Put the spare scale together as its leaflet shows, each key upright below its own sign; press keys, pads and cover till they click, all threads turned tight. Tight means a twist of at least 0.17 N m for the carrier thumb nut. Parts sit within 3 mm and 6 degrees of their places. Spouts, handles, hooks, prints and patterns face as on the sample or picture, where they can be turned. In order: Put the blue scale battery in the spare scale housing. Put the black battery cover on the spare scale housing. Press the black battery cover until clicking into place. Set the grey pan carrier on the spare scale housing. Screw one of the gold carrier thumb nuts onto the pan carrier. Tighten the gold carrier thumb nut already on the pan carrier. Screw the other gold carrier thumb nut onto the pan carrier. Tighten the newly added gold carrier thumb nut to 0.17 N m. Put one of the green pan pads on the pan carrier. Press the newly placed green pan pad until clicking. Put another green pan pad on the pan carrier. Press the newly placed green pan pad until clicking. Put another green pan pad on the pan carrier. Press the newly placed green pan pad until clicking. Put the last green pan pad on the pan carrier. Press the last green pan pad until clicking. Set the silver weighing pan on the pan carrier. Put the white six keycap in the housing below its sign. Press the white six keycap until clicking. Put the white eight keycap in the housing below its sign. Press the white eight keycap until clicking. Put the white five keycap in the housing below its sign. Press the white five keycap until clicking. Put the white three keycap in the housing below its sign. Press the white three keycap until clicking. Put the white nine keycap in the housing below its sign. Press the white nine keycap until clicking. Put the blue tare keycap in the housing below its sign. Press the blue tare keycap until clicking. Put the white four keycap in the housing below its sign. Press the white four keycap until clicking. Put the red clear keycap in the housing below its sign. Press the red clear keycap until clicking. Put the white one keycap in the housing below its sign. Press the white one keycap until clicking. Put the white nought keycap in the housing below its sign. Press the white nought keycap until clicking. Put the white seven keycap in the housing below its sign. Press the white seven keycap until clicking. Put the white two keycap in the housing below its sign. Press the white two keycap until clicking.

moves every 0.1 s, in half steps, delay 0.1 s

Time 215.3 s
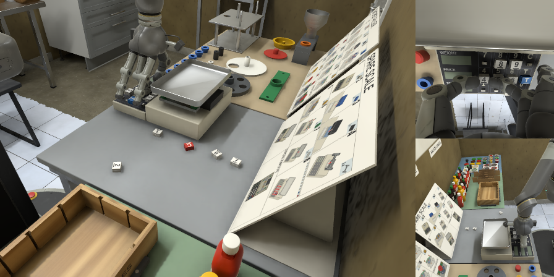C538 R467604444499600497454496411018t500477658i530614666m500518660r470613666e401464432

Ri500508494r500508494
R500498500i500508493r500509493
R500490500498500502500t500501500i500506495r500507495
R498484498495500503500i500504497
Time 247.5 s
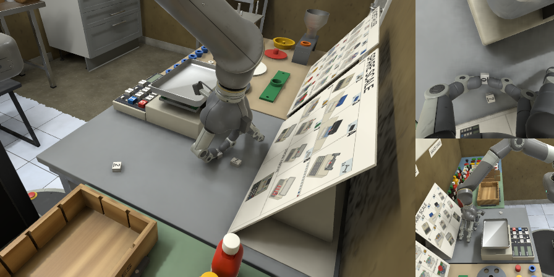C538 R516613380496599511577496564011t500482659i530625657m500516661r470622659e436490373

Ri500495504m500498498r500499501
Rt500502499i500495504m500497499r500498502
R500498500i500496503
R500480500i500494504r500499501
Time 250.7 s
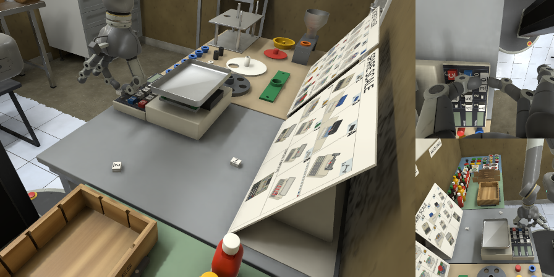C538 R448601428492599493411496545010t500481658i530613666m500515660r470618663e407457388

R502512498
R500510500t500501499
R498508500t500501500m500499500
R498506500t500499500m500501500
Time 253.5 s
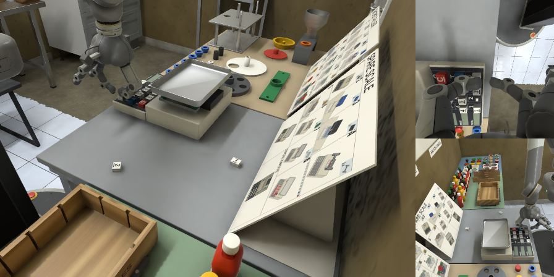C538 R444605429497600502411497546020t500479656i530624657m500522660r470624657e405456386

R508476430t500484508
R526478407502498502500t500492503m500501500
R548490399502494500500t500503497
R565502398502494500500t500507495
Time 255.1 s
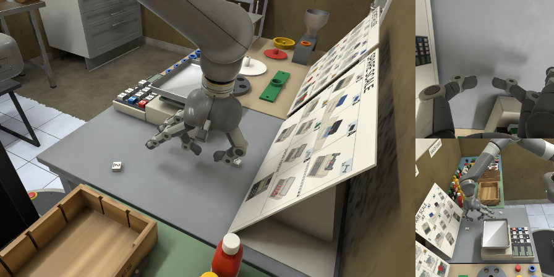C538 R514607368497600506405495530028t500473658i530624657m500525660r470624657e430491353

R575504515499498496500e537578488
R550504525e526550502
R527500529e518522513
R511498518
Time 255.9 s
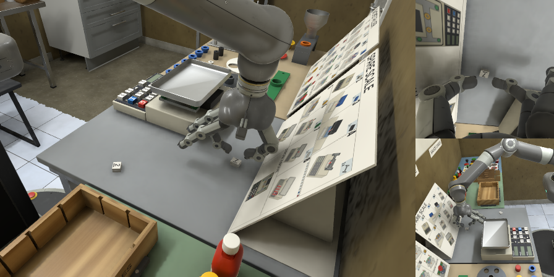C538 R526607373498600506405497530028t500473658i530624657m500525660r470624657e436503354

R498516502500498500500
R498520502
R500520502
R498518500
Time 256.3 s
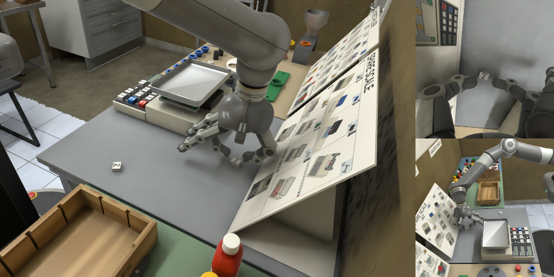C538 R526611374498600506404497529028t500473658i530624657m500525660r470624657e437505354

R500514498t500504500m500496500
R500510500t500505500m500495500
hold
Rt500504500m500495500
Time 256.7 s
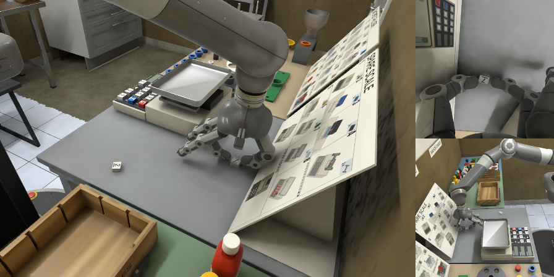C538 R526614374498600506404497529020t500477658i530624657m500521660r470624657e438506353

Rt500503500m500495500
Rt500503499m500495500
Rt500504499m500495500
Rt500500499i500500501m500499499
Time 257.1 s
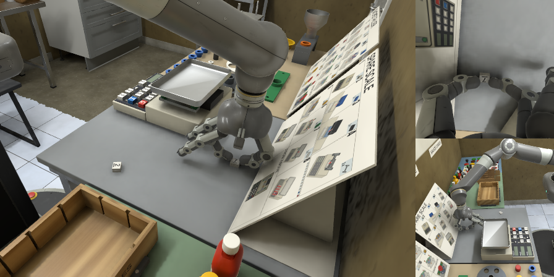C538 R526613374498600506404497529015t500479658i530624657m500517660r470624657e438506353

Rt500500499i500497503m500498499r500495504
R500502500i500494505m500498498r500494505
Rt500502499i500493506m500497499r500494505
R500502500i500493506r500495504
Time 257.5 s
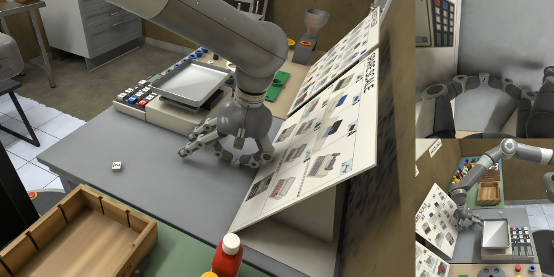C538 R526614374498600506404497529015t500479658i530620661m500516660r470619661e438506353

Ri500494505r500495504
Ri500496503r500495504
Ri500499501
hold
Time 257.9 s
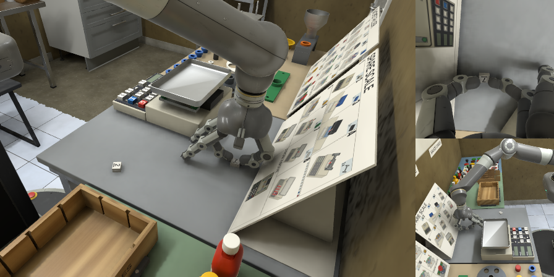C538 R526614374498600506404497529015t500479658i530615665m500517660r470614665e438506353

hold
R497486495i500502498
R495464493
R492436486e481472482
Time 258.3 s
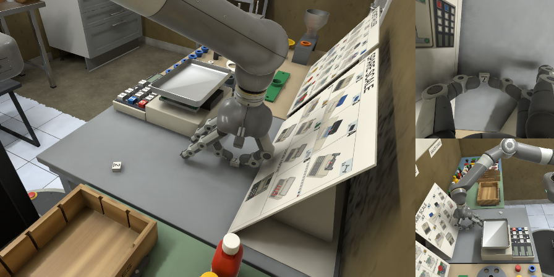C538 R526610373499600506404497529014t500479658i530616664m500517660r470613666e436504353

R489418482i500498501e472480463
R489420484i500496503e473488459
R490430488e478498464
R491436492e483512460
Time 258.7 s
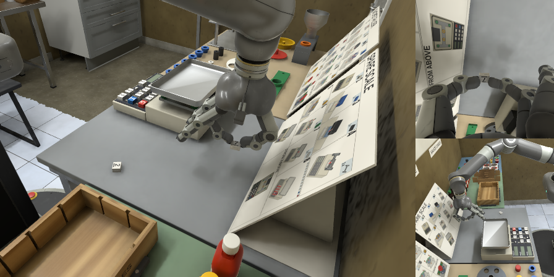C538 R523593370499600506404497529014t500479658i530614666m500517660r470613666e430500345

R481438507502502502500e480510462
R462436534502506502500e472480475
R449444562500518500500
R443470581500538500500e468438509
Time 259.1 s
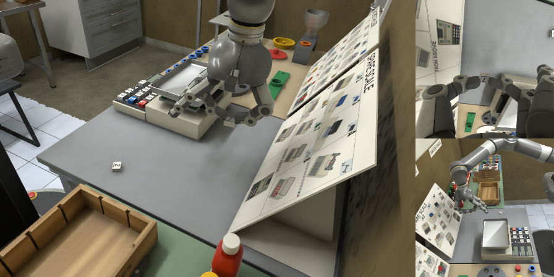C538 R516579376499600506406497535014t500479658i530613666m500517660r470613666e424496339

R444494588502554500500e472426532
R446500588502564500500e471416550
R444498588502568500500e470412566
R441498591504570499500e467408584
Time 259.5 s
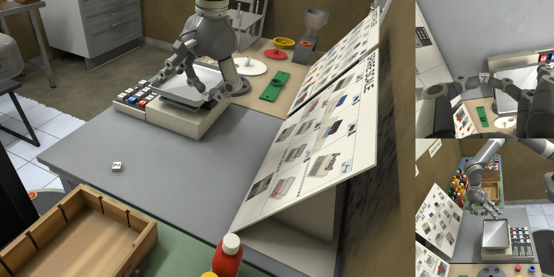C538 R503579396503600506432497573014t500479658i530613666m500517660r470613666e418478349

R441500595504572499500e464410601
R443498594502572498500e464422612
R446498590500570498500e467440598
R446498586500568498500e470458578
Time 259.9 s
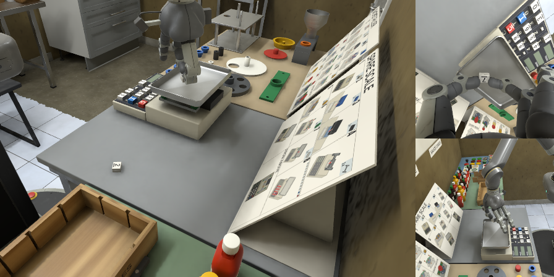C538 R491579416508600504480497598014t500479658i530613666m500517660r470613666e410461371

R446500586502566498500
R446506588502566498500
R449530584500562498500
R455558573500552500500
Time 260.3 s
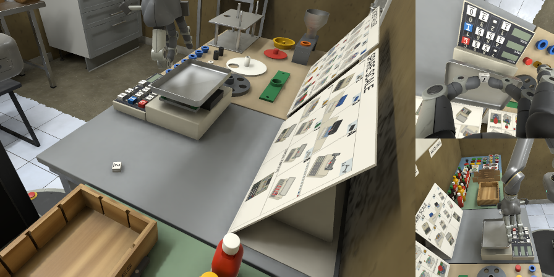C538 R479581435511599500530497595014t500479658i530613666m500517660r470613666e406457386

R474580544500530500500
R489584518500512500500
R495568503
R498544500
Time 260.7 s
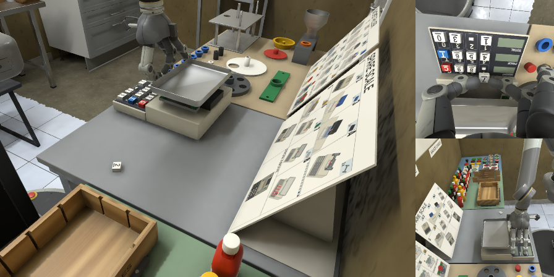C538 R475598441510599498544497590014t500479658i530613666m500517660r470613666e414462393

R500520500
hold
hold
hold
hold
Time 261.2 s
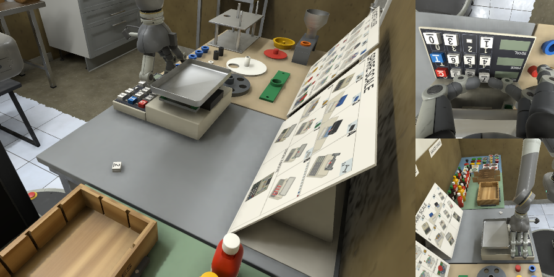C538 R475601441511599498543497590014t500479658i530613666m500517660r470613666e415464394

hold
R500498500
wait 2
R500500500500500498500
R498506498499502496500
R498510498497502493500
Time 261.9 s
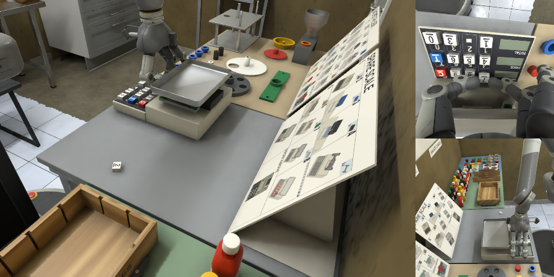C538 R475601441512599498544496590014t500479658i530613666m500517660r470613666e415463394

R500510500
R500510500t500501500
R498508500m500499500
R500504500t500499500m500501500
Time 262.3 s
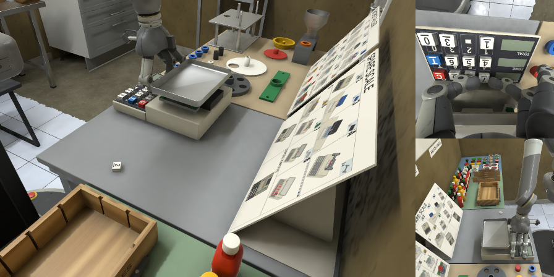C538 R475603441514599497544496590014t500479658i530613666m500516660r470613666e415464396

R500502500t500498500m500503500
Rt500496500m500504500
Ri500505496m500506500r500505496
Ri500508494m500504500r500508494
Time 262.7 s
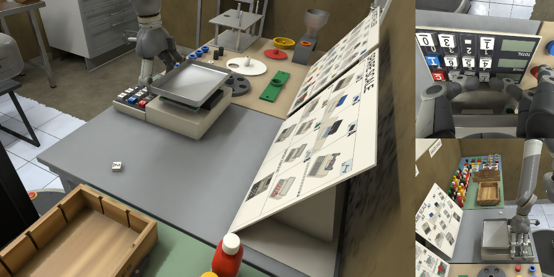C538 R475604441514599497544496590021t500476658i530614666m500520660r470614666e416464396

Ri500509493r500509493
R500498500i500507494r500507494
R500492500i500504496
R501486504502500502500
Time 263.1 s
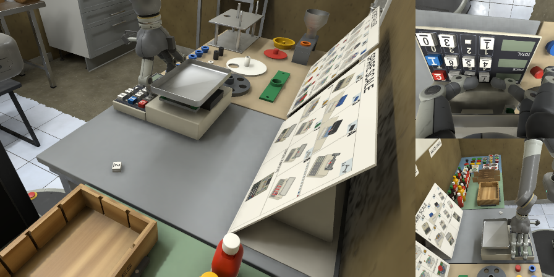C538 R475603441514599497544496590024t500475658i530623659m500522660r470623658e415463396

R506488511504500503500i500502498r500502499
R511494518506502503500
R510502522
R507506519
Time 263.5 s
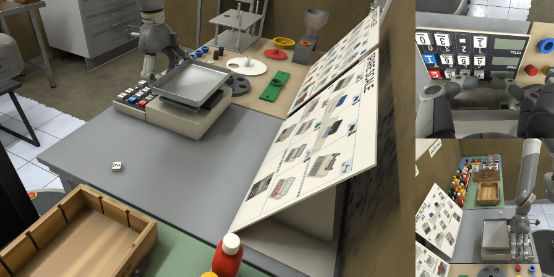C538 R477602445512599500544495589025t500475658i530624657m500522660r470625657e417465395

R504512511
R502516502
R500520498
R500520500
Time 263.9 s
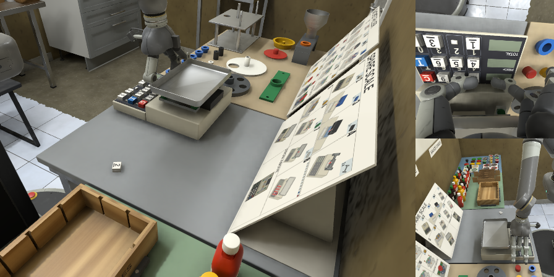C538 R477604446512599500545495589024t500476657i530624657m500522660r470625657e419466397

R500524502
R502526502t500499503
R502524502502498500500
Rt500498506
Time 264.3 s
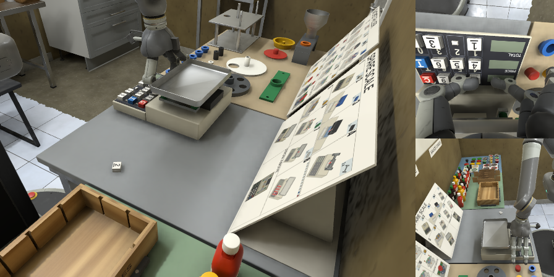C538 R477605445512599499544496590022t500477654i530624657m500522660r470625657e419467397

R503522505
Rt500497507
R502518502t500497508
R496496497t500497509
R486476485t500496509
